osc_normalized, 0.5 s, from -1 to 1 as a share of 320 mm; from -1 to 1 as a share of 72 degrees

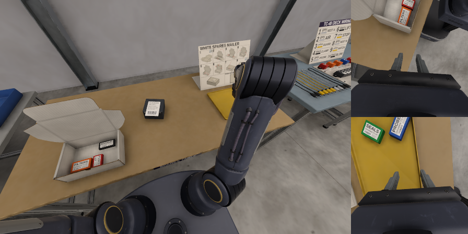R 400 -548 100, -4 -37 -93, -100 8 1, 58. L 255 515 196, 8 -33 -94, -97 -24 0, 36. Base. Head -18 52. Camera 43 -23 598, 58 -19 -79, -31 -95 0

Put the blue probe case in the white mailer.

[0.038, -0.406, -0.016, 0.001, -0.002, -0.313, -0.05, 0.000, -0.003, 0.001, 0.000, 0.000, 0.000, 0.35, 0.000, 0.000, 0.000, 0.000, 0.000]
